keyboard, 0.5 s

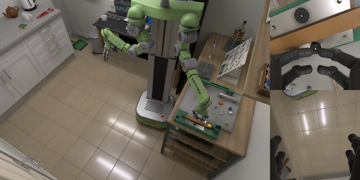R -296 1197 1408, 0 100 0, -61 0 -79, 126, tips 18 -74 147, 18 74 147, -18 74 147, -18 -74 147. L 470 1267 711, 9 99 7, -62 0 78, 9, tips 18 13 130, 18 -12 130, -18 -12 130, -18 12 130. Base. Camera 1341, -3 79 62, 100 4 0

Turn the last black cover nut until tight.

L> a20 w5 q64 x1
